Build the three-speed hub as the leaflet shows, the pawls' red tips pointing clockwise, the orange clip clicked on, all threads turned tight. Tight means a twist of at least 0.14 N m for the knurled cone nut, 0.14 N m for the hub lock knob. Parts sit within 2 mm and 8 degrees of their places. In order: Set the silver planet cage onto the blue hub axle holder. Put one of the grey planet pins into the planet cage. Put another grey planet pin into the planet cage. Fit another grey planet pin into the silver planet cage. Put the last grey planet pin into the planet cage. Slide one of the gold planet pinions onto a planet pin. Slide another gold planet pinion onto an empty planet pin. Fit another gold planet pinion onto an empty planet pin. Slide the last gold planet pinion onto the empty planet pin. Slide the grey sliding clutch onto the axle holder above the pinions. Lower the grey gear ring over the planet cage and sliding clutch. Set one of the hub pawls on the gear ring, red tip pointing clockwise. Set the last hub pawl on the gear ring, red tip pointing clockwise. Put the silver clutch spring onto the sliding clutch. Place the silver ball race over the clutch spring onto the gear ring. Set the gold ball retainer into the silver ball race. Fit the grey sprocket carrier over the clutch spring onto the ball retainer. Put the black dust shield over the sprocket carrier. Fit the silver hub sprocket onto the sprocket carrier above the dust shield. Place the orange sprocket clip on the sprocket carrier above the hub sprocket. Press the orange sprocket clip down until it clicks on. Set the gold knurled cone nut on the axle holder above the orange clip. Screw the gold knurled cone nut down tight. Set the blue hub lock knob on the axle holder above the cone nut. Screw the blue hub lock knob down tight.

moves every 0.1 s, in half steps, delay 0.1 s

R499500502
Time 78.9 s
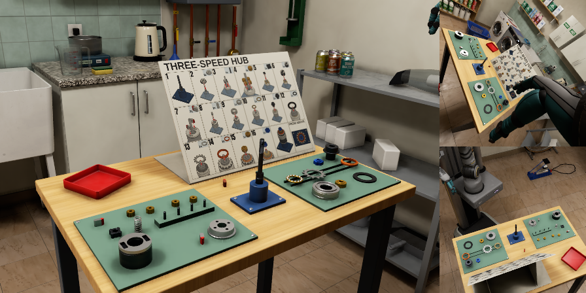C521 R611517447500600500414500552081t513490603i518589604m503590605e624501365

B502503496
B507511486
B515522472
B523533459
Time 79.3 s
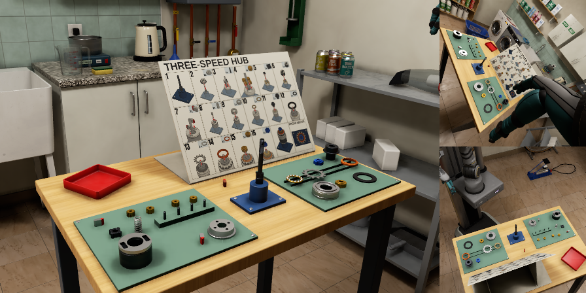C521 R612517446500600500416500554081t513490603i518589604m503590605e622501365

B530542448
B534548440
B537551435
B538552433
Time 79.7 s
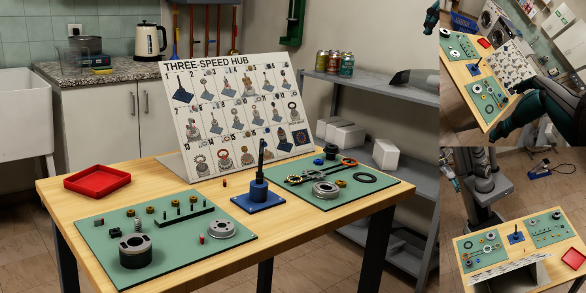C521 R605517441500600500425500566081t513490603i518589604m503590605e605501359

B537551435
B534547441
B529540449
B522531460
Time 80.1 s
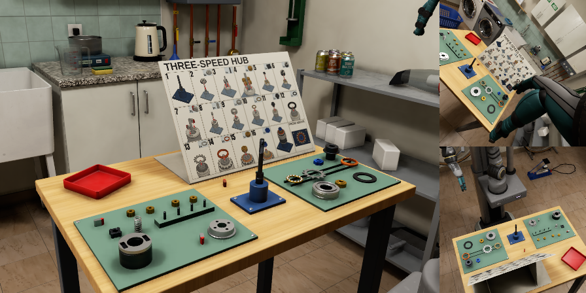C521 R596517435500600500440500580081t513490603i518589604m503590605e578501355

B514521473
B507510488
hold
hold
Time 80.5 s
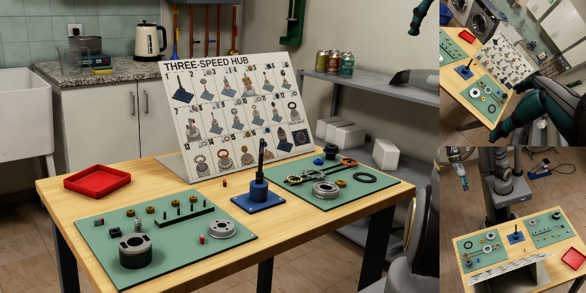C521 R595517434500600500444500583081t513490603i518589604m503590605e572501355

hold
hold
hold
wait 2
Ri498500500m500490501
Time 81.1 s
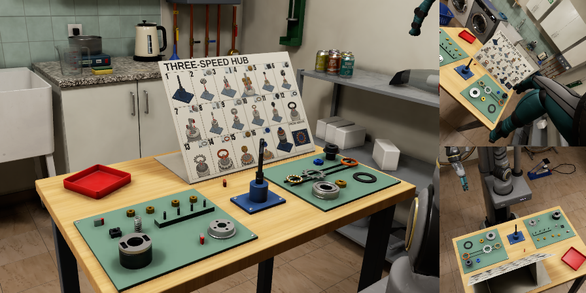C521 R595517434500600500444500583081t513490603i518589604m503590605e572501355

Ri497500500m500463490
Ri496500500m501451470
Ri497500500m502462462
Rm502483470
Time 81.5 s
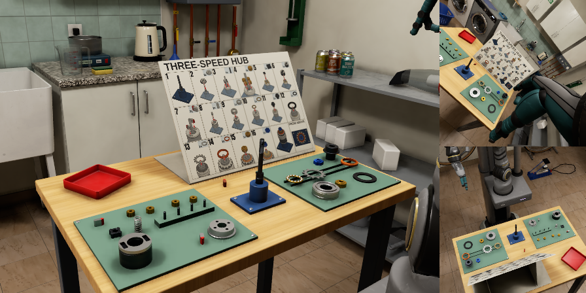C521 R595517434500600500444500583065t513490603i514589604m504546587e572501355

Ri499500500m501495486
Rm500498494
Rm500499496
R493508505t500505501i500496501m500500497
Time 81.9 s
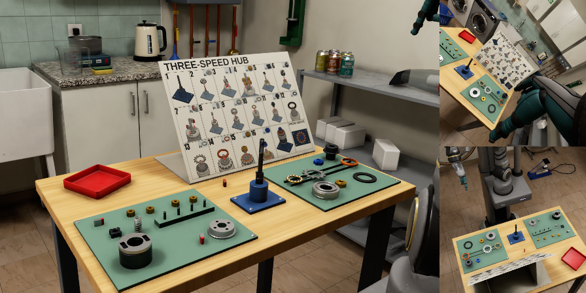C521 R595517434500600500444500583061t513489603i513589604m505536565e573501355

R481526513499498502500t500510501i500490501
R463548521497496503500t500512501i500489501
R443572527495496506500t500506500i500494500
R426586528493494508500t500505500i500495500
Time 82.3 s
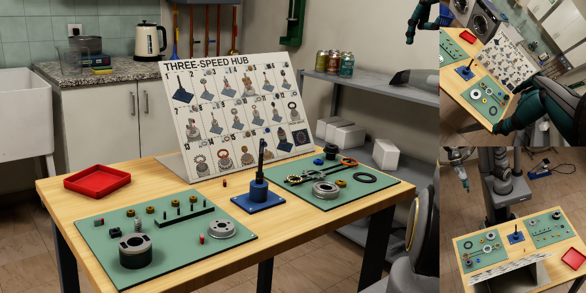C521 R590524437498600499442500582044t513501605i513578605m505537563e571501353

R411590527494494510500
R401586520494492510500t500508500i500491500m500500498
R393580511494492510500t500502500i500498500m500500499
R385572502492492509500i500501500m500500501
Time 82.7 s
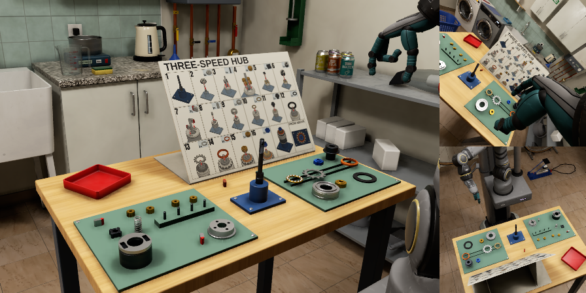C521 R573540441492600494439500579035t513506605i513571605m505537561e570501351

R380562492492492509500t500498500m500500501
R378550483492492509500
R375538474491492511500
R375530467491492511500
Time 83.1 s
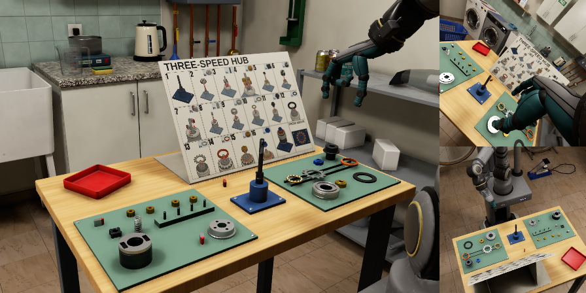C521 R554549438488599489435500576038t513504605i513574605m505537562e568501349

R374524463491492511500
R375526459491492511500
R376530457491492511500
R382542457491492511500
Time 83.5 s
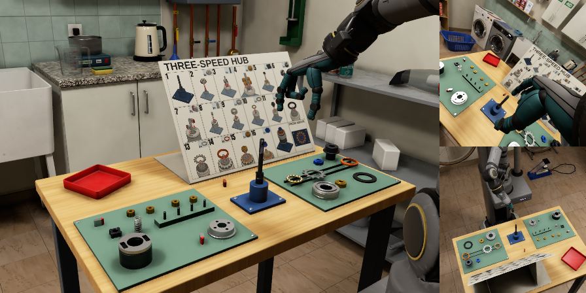C521 R529554430482597482431501573039t513504605i513574605m505537562e567501344

R389556458491492511500
R403570462491492511500
R424584469492492509500
R447598479492494509500
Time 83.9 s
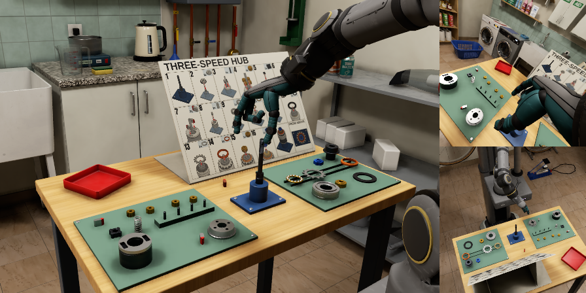C521 R512563423478595477428501569039t513504605i513574605m505537562e567501346

R469612484493494508500
R482622487493494508500
R486624485493494508500
R486614485492494506500
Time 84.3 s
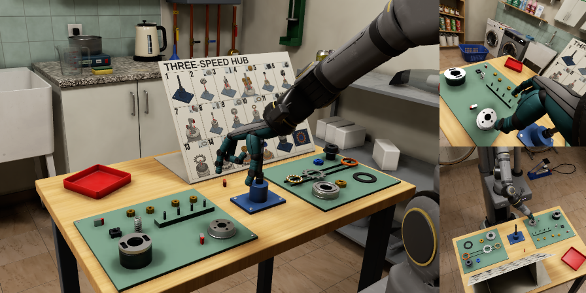C521 R506583420475592471425500566039t513504605i513574605m505537562e566501355

R487590484493496505500
R490560487
R494532492
hold
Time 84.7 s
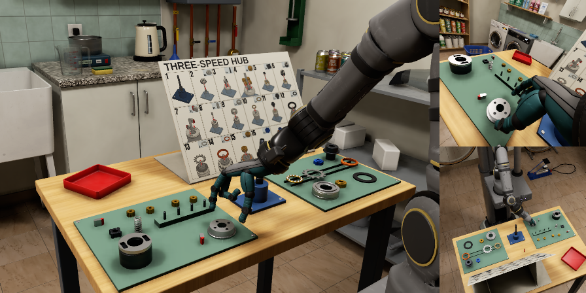C521 R504598417473591467424501565039t513504605i513574605m505537562e565503367

hold
R502498501
hold
R498504499
R492514493
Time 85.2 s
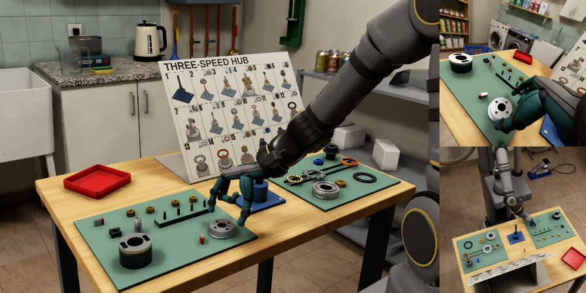C521 R504599417473591468424500565039t513504605i513574605m505537562e564503368

R491522489
R492526491e503506521
R494522495
hold
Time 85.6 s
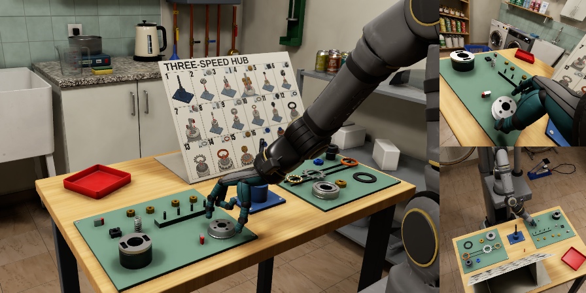C521 R502602415473591468424500565039t513504605i513574605m505537562e564503370

hold
R500500500
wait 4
R500500503
hold
hold
hold
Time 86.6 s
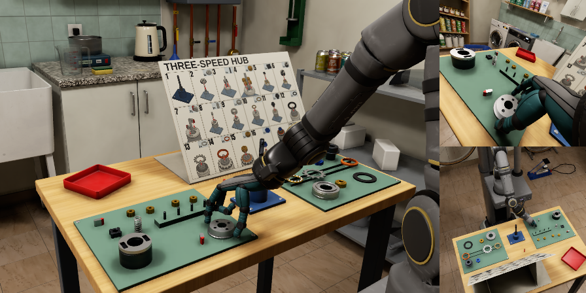C521 R502604415473591468424500565039t513504605i513574605m505537562e564504372

Rt500502500i500497500
Rt500508500i500492500
hold
Rt500504500i500496500m500500499
Rt500499500m500501500
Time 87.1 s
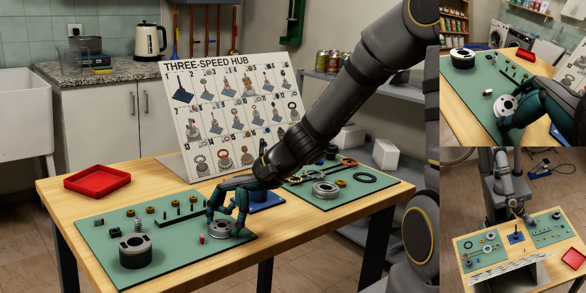C521 R502604415473591468424500565029t513510605i513567605m505537562e564504372

Rt500501500i500497500m499500500
Rt500507499i500492499m500500499
Rt501513498i501487498m500500497
Rt501513498i501487498
Rt500514498i501485498m500500497
Rm500500497
hold
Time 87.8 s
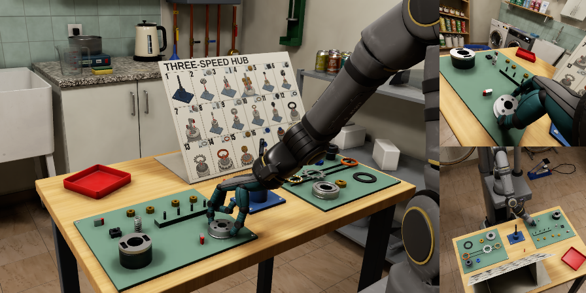C521 R502604415473591468424500565027t513512604i513565605m505537558e564504372

R500496503t501514498m500500497
R500480503
R502458504
R508428512m500500498
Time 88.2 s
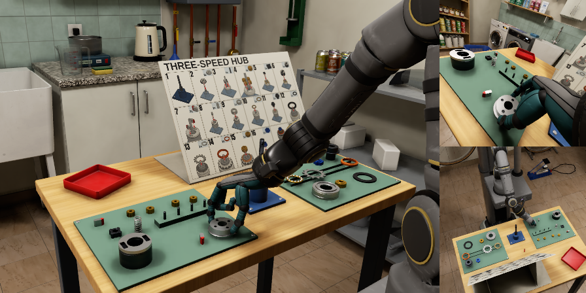C521 R502602415473591468424500565027t512512604i512565605m505537555e564504371

R515408523
R526398541
R534398556m500501499
R542404570
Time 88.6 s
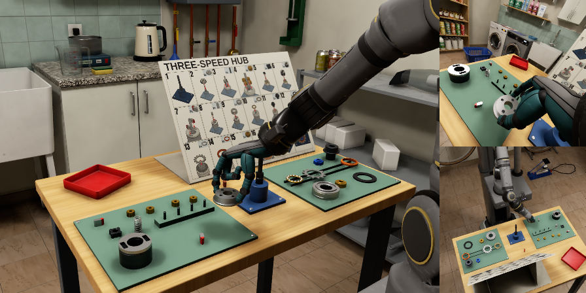C521 R505587420473591468424500565027t512512604i512565605m505537554e566501362

R547412577
R552422584
R554430588
R552444584500502500500
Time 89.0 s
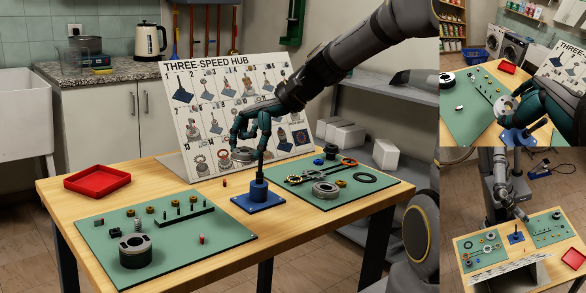C521 R514570435473591468424501565027t512512604i512565605m505538553e567502365

R546458576
R536482557
R525504542
R515532523
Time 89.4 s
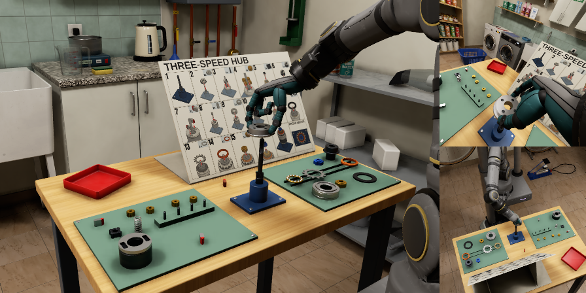C521 R521565446473591468424501565027t512512604i512565605m505538553e568503371

R508554512
R502578504
R500590500
R500584500
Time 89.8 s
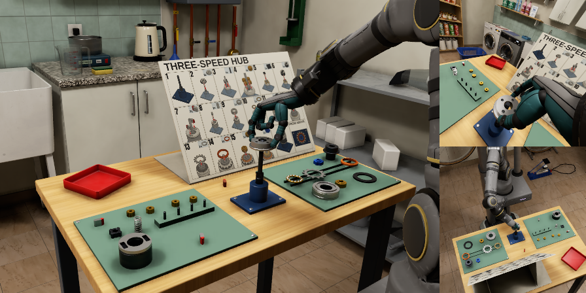C521 R522578448473591468424500565027t512512604i512565605m505538553e569506377

R500568500
R500540500
R500518500
hold
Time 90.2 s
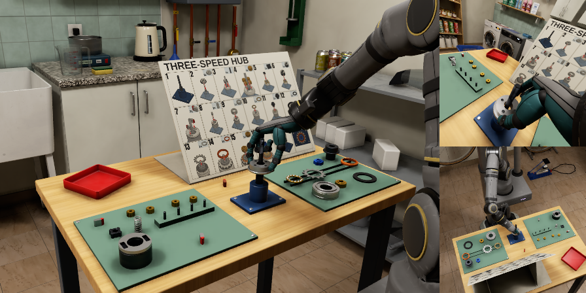C521 R522587448473591468424500565027t512512604i512565605m505538553e569507380

hold
hold
R500498500500502503500
R498500499499506504500
R500502497499508504500
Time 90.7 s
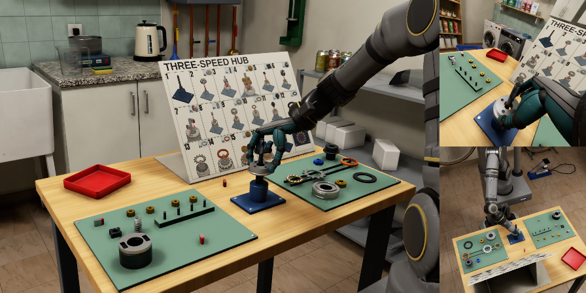C521 R522587448472591468425500566027t512512604i512565605m505538553e569507381

R498504499
R500506500
R500510500
R500512500
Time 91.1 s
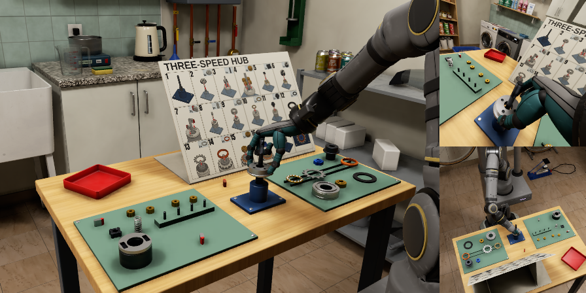C521 R522588448470590469427499568027t512512604i512565605m505538553e569507380

R500514500
R502512501
R502512501
R502512501
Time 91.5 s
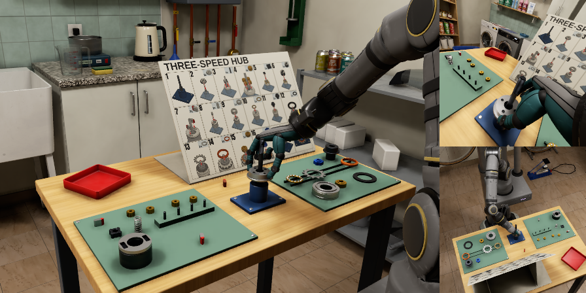C521 R522590447470590469427499568027t512512604i512565605m505538553e570508381

R499512502
R499512502
R500512500
R500510500
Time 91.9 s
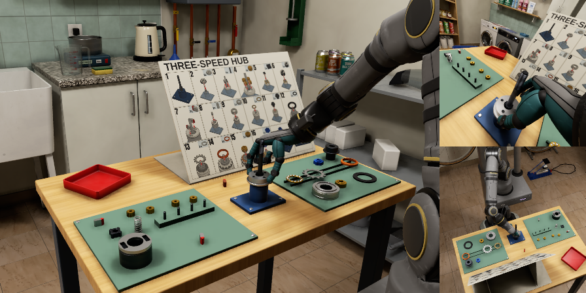C521 R522593448470590469427499568027t512512604i512565605m505538553e570509383

hold
hold
hold
R500500500t500511499i501488498
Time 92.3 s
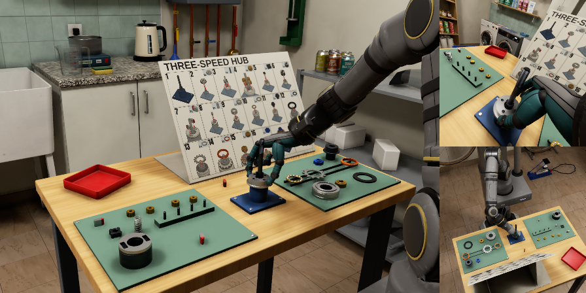C521 R522594448470590469427499568027t512512604i512565605m505538553e570509383

Rt500504500i501496500
Rt500499500i500501500
Rt500499500i500501500
Rt500498500i500502500
Rt500498500i500502500
Rt500495500i500506500m500500501
Rm500499504
Rt501498500m500500505
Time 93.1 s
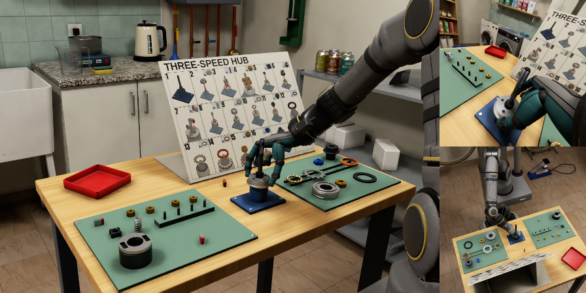C521 R522594447470590469427499568035t512507604i512571606m505538554e570509383

Rm500500505
R502498501m500500505
R503484505503500500500m500499504
R506468508505502497500m500499503
